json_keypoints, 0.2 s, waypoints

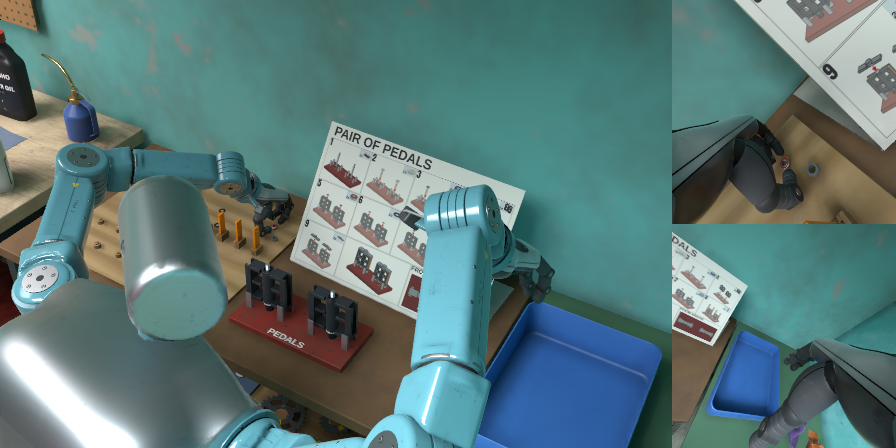R 422 -340 361, 0 0 -100, 97 -26 0, 96, tips 15 -12 123, 21 106 124, 4 106 125. L 666 329 5, 1 0 -100, -100 -4 -1, 14, tips 17 -26 106, 17 -67 107, 6 -44 74. Base. Camera -293 -671 1067, 61 52 -60, 66 -75 1
{"right": {"points": [421.5, -340.4, 480.9, 365.5, -325.4, 360.9, 477.6, -355.2, 361.0], "thumb": [15.0, -12.1, 123.1], "index": [21.2, 105.6, 124.2], "middle": [4.0, 106.3, 125.3]}, "left": {"points": [665.3, 328.8, 124.5, 649.0, 328.5, 4.4, 683.0, 329.8, 4.6], "thumb": [17.1, -26.2, 106.4], "index": [17.3, -66.9, 107.3], "middle": [6.1, -43.6, 74.4]}, "base": [0.0, 0.0, 0.000]}

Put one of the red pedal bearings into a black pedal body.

{"right": {"points": [420.9, -340.7, 480.6, 365.1, -326.2, 360.4, 477.6, -354.4, 360.8], "thumb": [15.0, -12.0, 123.1]}, "left": {"points": [665.7, 328.9, 123.0, 652.6, 328.8, 3.0, 679.6, 329.8, 3.1], "thumb": [17.1, -31.2, 106.3], "index": [18.3, -61.9, 107.3], "middle": [6.0, -43.7, 74.0]}, "base": [-0.1, 0.1, 0.000]}
